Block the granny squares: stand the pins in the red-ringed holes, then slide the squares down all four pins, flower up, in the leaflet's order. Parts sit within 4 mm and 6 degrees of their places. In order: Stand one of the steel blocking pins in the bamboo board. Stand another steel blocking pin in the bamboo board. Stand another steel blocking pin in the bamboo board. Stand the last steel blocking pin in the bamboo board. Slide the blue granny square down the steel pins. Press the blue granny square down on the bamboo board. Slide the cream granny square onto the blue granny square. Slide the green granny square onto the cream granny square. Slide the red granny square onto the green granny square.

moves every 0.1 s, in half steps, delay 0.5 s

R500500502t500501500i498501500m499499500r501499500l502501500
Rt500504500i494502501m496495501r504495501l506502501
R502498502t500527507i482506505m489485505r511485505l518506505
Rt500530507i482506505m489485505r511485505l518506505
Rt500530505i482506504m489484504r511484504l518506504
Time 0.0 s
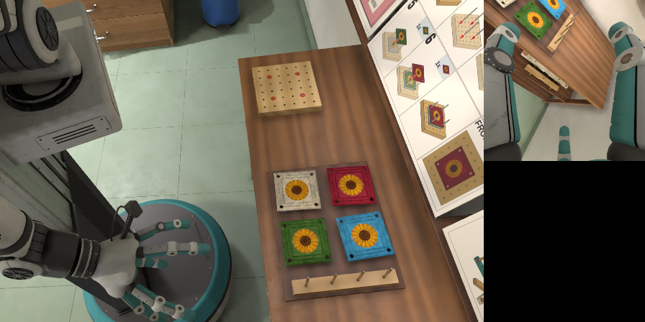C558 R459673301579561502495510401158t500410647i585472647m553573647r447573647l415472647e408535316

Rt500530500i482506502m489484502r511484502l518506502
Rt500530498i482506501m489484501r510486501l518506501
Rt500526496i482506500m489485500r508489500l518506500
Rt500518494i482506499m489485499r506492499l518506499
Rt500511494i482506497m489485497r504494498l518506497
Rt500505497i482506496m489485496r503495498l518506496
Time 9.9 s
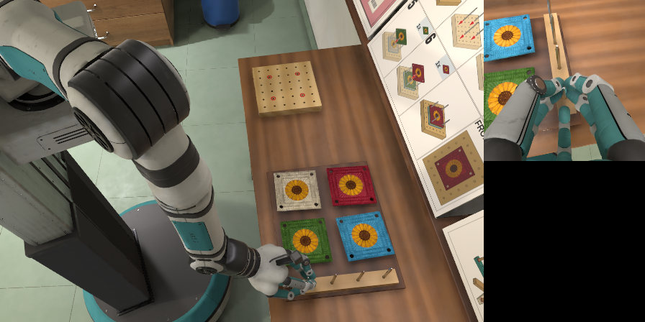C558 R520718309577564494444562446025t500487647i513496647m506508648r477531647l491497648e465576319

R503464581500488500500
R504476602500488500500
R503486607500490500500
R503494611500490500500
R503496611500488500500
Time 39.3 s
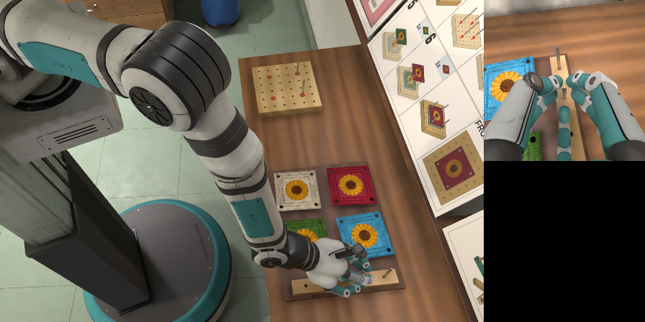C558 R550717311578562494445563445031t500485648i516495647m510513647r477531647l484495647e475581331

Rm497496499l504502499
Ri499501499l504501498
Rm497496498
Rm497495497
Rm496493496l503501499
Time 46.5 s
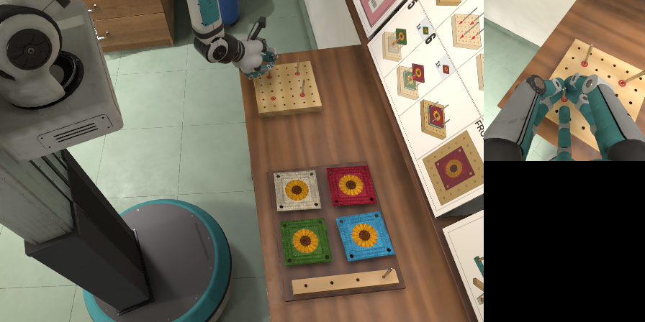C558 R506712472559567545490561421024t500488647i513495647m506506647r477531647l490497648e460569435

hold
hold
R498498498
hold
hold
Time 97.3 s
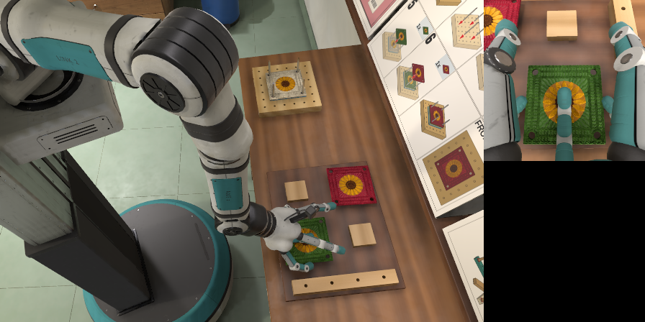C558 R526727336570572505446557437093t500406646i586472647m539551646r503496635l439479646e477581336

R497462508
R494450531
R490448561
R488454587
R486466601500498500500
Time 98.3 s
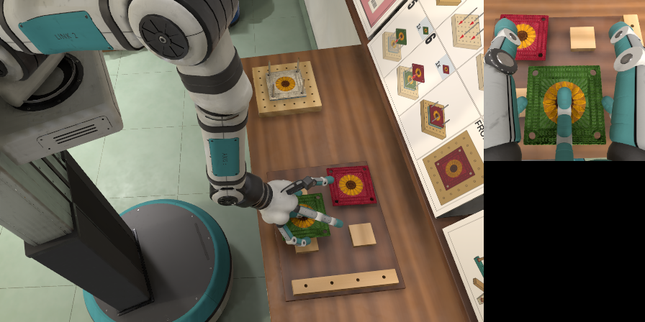C558 R524714353569572505446556437093t500406646i586472647m538551646r503496635l439480646e479568350

R483486609
R483486609
R485484607
R485484607500498500500
R485486609
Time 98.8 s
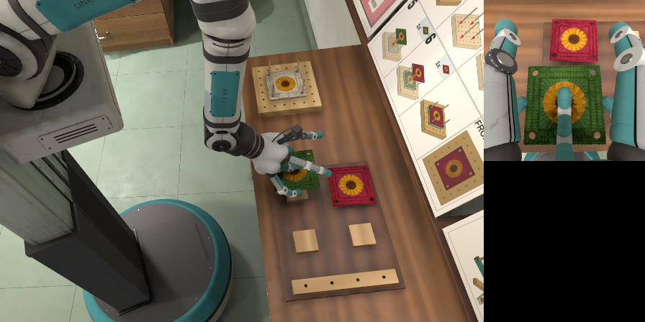C558 R520710382569572506447556437093t500406646i586472647m538551646r503496635l439480646e482563379

R487486609
R487484607
R485484607
R485484607
R485486607
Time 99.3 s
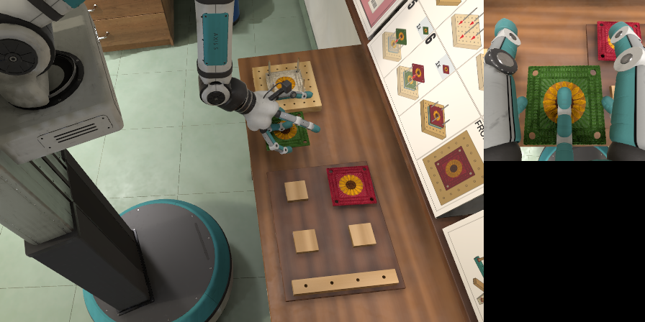C558 R516707412569572506447556436093t500406646i586472647m538551646r503496635l439480646e474560408

R487488605500498500500
R488494601
R487500591
R489508565
R495514538
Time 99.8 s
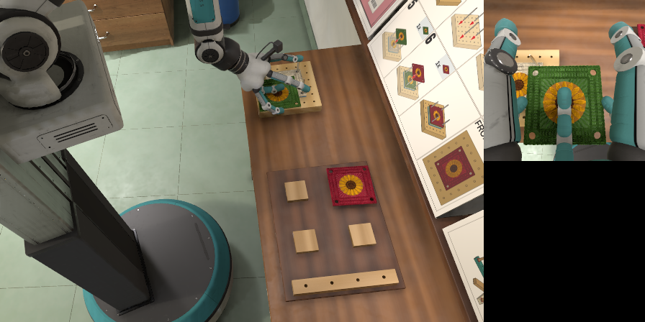C558 R513703441569572506447556436093t500406646i586472647m538551646r503496635l439480646e459557428

R498510514
hold
hold
hold
R498498498
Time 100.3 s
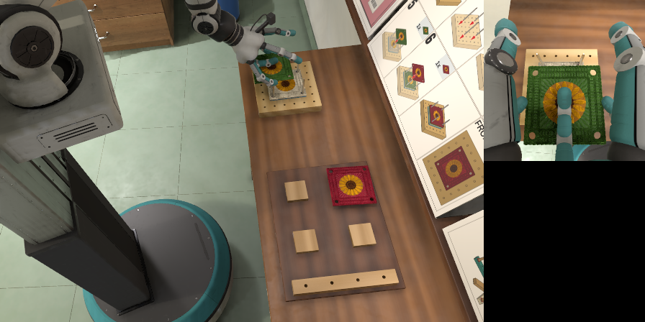C558 R510704462569572506448556436093t500406646i586472647m538551646r503496635l439480646e451560438

R499498496
hold
hold
R499498496
hold
hold
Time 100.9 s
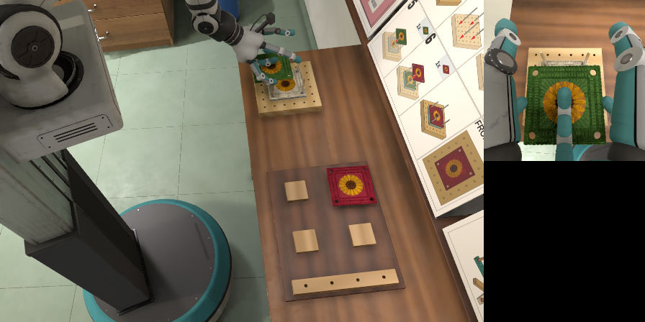C558 R510705462569572507448556436093t500406646i586472647m538551646r503496635l439480646e451561439

R516500498
R532500500502500502500
R544502500502502502500
R546504500502502502500
R536510501
R520514499
R506518499
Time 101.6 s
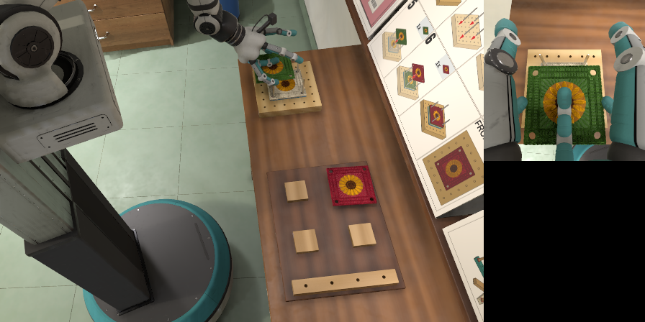C558 R514705462569572507447556436093t500406646i586472647m538551646r503496635l439480646e453562437

R500518498
R498518498
R498522498
R500530498
R498538498
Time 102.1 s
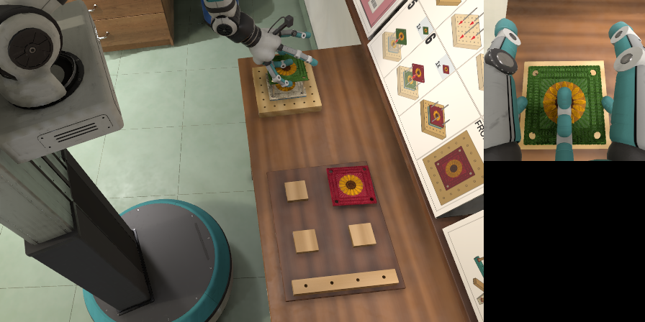C558 R522709463568573507446556437093t500406646i586472647m538551646r503496635l439480646e457566436

R498538498
R498536498
R498528498
R498520498
hold
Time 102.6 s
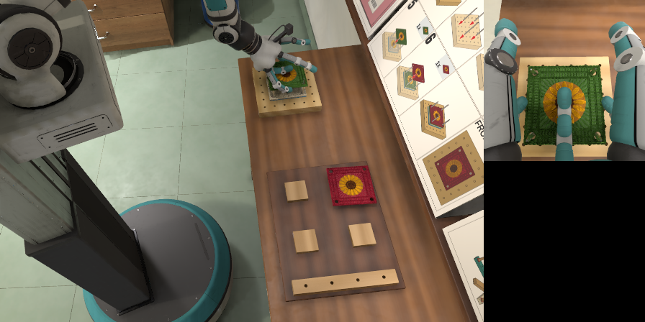C558 R522717463568573507446556437093t500406646i586472647m538551646r503496635l439480646e459573438

hold
R499498496
hold
Rm504506500l493498500
Rm507509500l489496500
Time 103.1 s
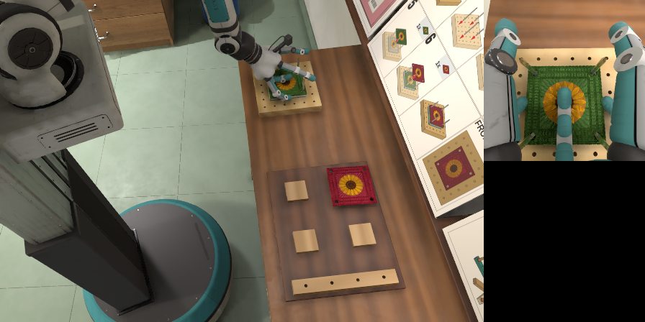C558 R522724463568573507446556437093t500406646i586472647m538551646r503496635l439480646e460579439

Rm508511499l487496499
Rm505506499l493497499
Rm499500500l501500500
Rm497497501l504501501
Rt500501500l504502501
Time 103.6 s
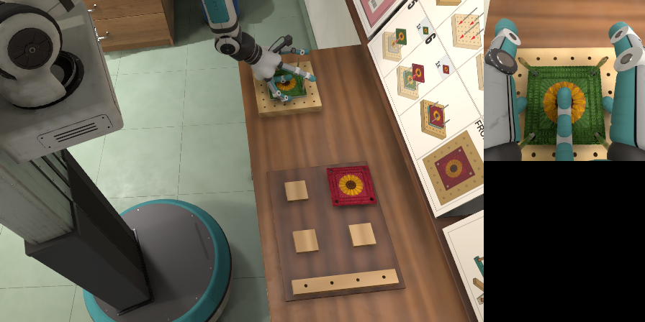C558 R522724463568573507446556437096t500406646i586472647m541556647r503496635l434479647e460579439

Rm498498500l503501500
hold
hold
hold
R500478498
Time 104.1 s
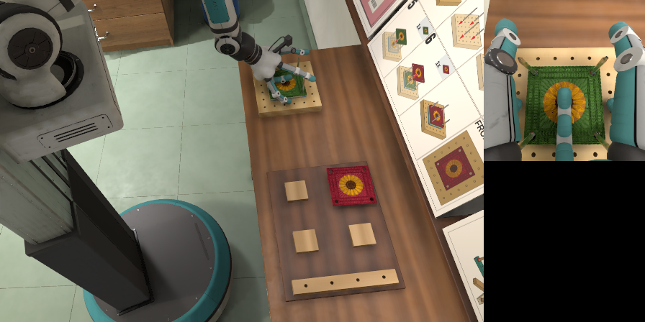C558 R522724463568573507446556437098t500407646i586472647m543559647r503496635l431478647e460579439

R500456498
R503428492t500499500
R505414478
R519418450500502500500
R531438423
R539468405500502498500t500501500
R540492399
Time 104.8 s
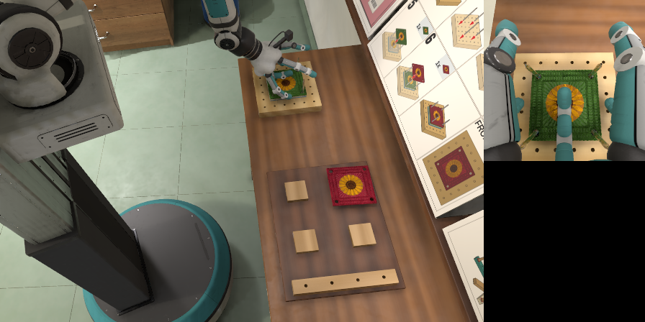C558 R522716462568573507446556437097t500407646i586472647m542558646r503496635l432478647e459572437

R541508397500502498500
R541514397
R539520394498502498500
R541522397
R541522397500502498500
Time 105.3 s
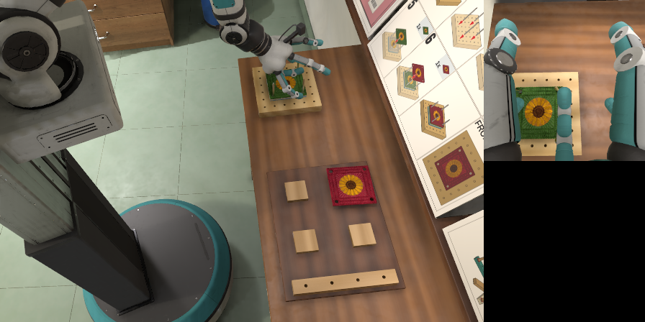C558 R530703443569573506446556437097t500407646i586472647m542558646r503496635l432478646e465559423

R541520397500502498500
R541520397
R540520399500502498500
R539520396
R538520398
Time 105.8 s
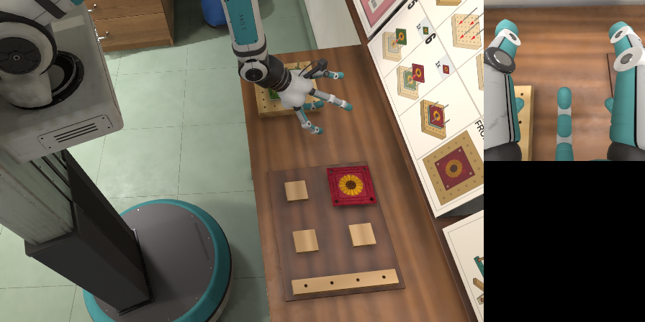C558 R541708416570572505446557438097t500407646i586472647m542558646r503496635l432478646e477564405

R538520402
R534518412498502498500
R525512433
R516506456
R507502479
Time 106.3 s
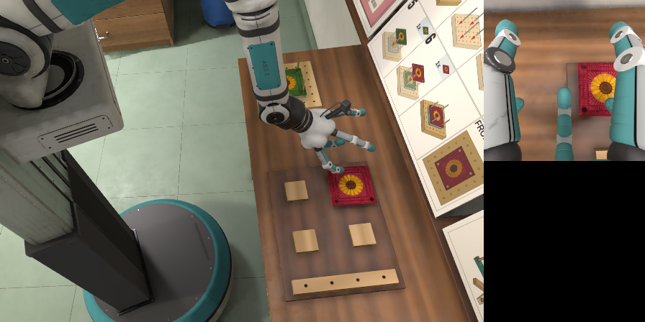C558 R552714389570571504446557439097t500407646i586472647m542558646r503496635l432478646e484571384

R501500494
hold
hold
hold
hold
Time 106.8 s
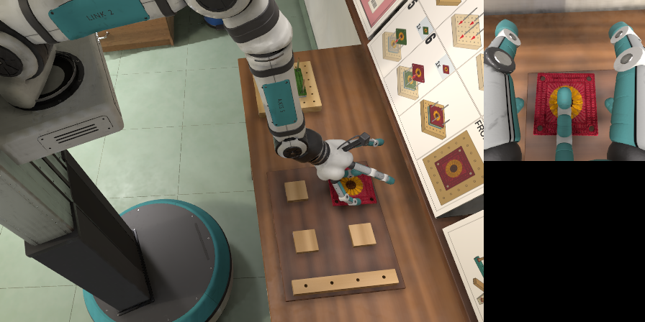C558 R559717373571570503446557439097t500407646i586472647m542558646r503496635l432478646e486575373

R498498502
hold
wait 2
R500510500
R500524500
R498532500
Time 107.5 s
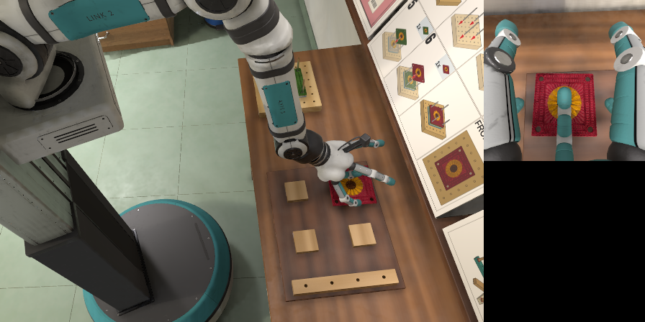C558 R559718374571570503446557439097t500407646i586472647m542558646r503496635l432478646e486575373

R498532500
R498526500500502500500
R498522500
R498512500
hold
hold
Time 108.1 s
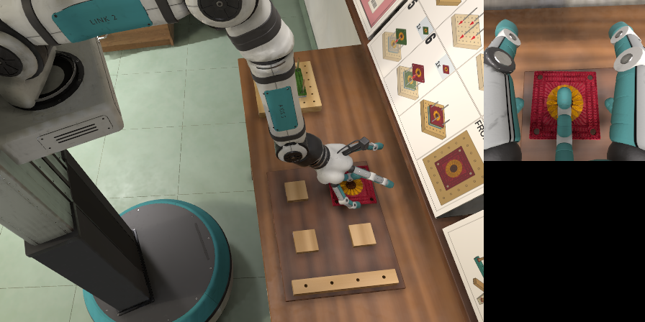C558 R559723374571570503446557439097t500407646i586472647m542558646r503496635l432478646e487581373

hold
Rm494492500l509503500
hold
hold
Rm496494500l507502500
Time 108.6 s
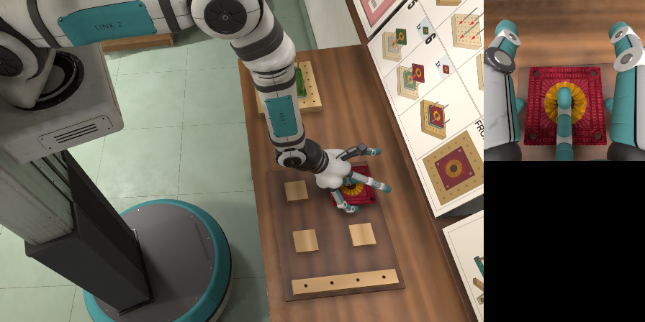C558 R559727374571571503445557439097t500407646i586472647m542558646r503496635l432478646e488584373

Rm493491500l510504500
Rt500499500m491489500l513506500
Rm488488500l516508500
Rm487488499l516510499
Rm485489499l516511499
hold
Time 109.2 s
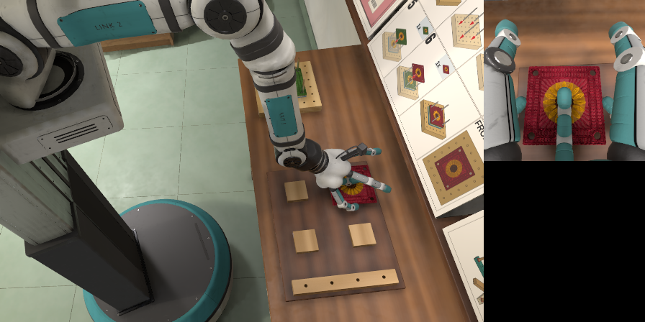C558 R559727374571571503445557439093t500407646i586472647m539552646r503496635l438479646e488584373

hold
R498482500
R495464503
R485450524500498500500
R469446550
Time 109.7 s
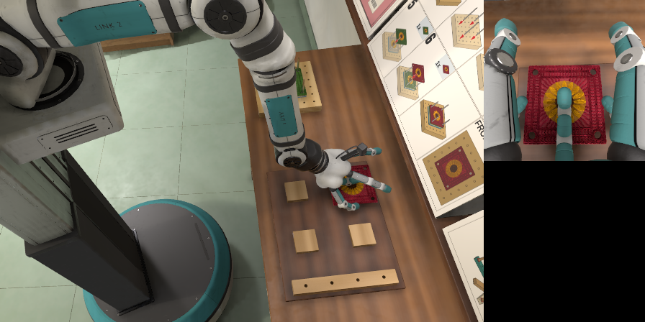C558 R559727374571571503445557439093t500406646i586472647m539551647r503496635l439480647e488584373

R458452573500498500500
R452462586
R449472592500498500500
R447476594
R447480594
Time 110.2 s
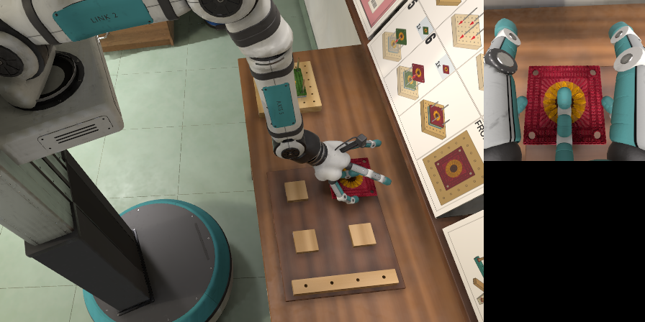C558 R556718379571571503446557439093t500406646i586472647m538552647r503496635l439480647e486575377

R447482594500498500500
R447484592
R449482592500498500500
R447482594
R447482594500498500500
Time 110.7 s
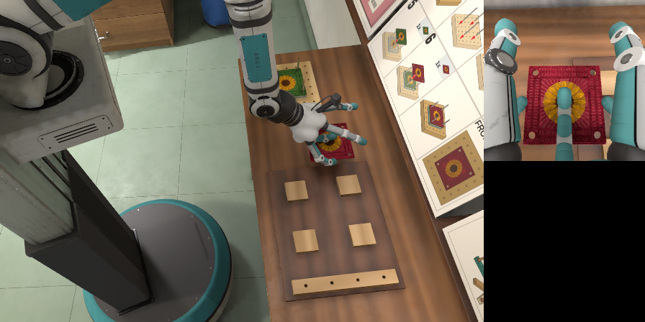C558 R543710403571571504446557438093t500406646i586472647m538552647r503496635l439480647e480566396

R447482592
R447482592502498500500
R449484592
R449486592500498500500
R449490588500498500500
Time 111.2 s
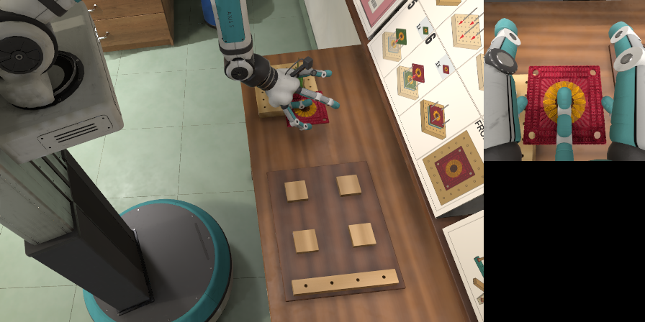C558 R529706429571571505447557437093t500406646i586472647m538552647r503496635l439480647e470561417

R455496579
R468506556500498500500
R479512531
R490510513
R498502502502498500500
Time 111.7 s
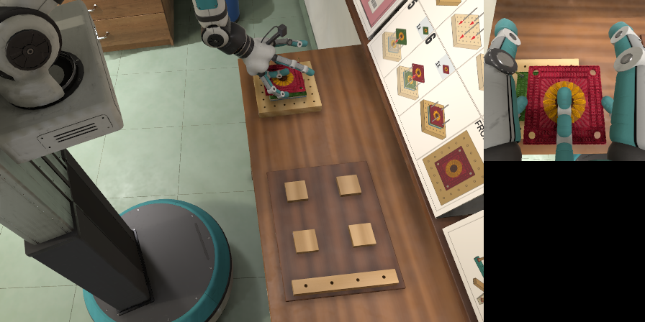C558 R515703453571570506448557437093t500406646i586472647m538552647r503496635l439480647e455559434

hold
hold
hold
hold
R499498496
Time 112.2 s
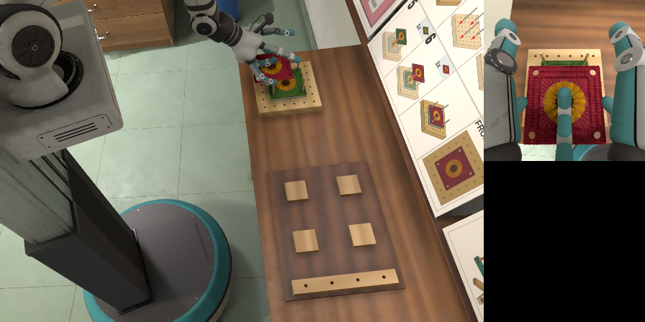C558 R510705462571570507449557436093t500406646i586472647m538552647r503496635l439480647e451562439

R499498494
hold
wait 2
R514500500
R532500500500502502500
R544502500
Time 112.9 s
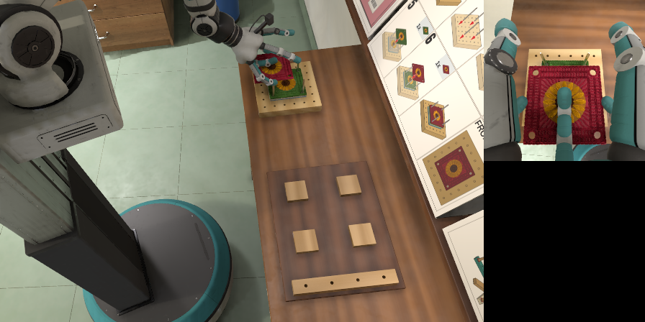C558 R510705462571570507449557436093t500406646i586472647m538552647r503496635l439480647e451561439

R544504502
R534508501
R522512501
R508516499
R502518498
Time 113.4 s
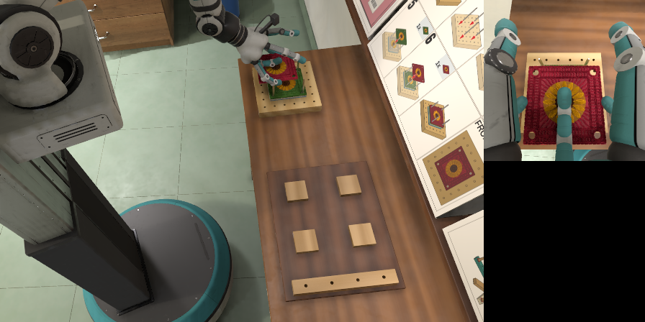C558 R516705462570571506448557436093t500406646i586472647m538552647r503496635l439480647e454563437

R498518498
R498520498
R498526498
R499534496
R498536498
